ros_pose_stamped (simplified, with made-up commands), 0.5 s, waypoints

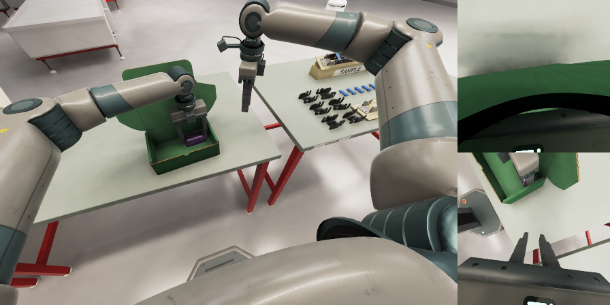R 595 -248 176, 0 1 -100, 86 -52 -1, 30. L 641 -40 24, 0 0 -100, 9 -100 0, 87. Base. Camera 128 -25 554, 58 -19 -79, -32 -95 0
right_pose: {position: {x: 0.5948, y: -0.2483, z: 0.1756}, orientation: {x: -0.870, y: -0.492, z: 0.000, w: 0.004}}
right_gripper: {position: 0.0299}
left_pose: {position: {x: 0.6407, y: -0.0398, z: 0.0244}, orientation: {x: 0.999, y: 0.044, z: 0.002, w: 0.001}}
left_gripper: {position: 0.0873}
base: {forward: 0.0000, left: 0.0000, turn_left: 0.000}

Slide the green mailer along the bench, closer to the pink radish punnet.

right_pose: {position: {x: 0.5948, y: -0.2484, z: 0.1757}, orientation: {x: -0.870, y: -0.492, z: 0.000, w: 0.003}}
left_pose: {position: {x: 0.6399, y: -0.0378, z: 0.0805}, orientation: {x: 0.999, y: 0.044, z: 0.002, w: 0.001}}
left_gripper: {position: 0.1023}
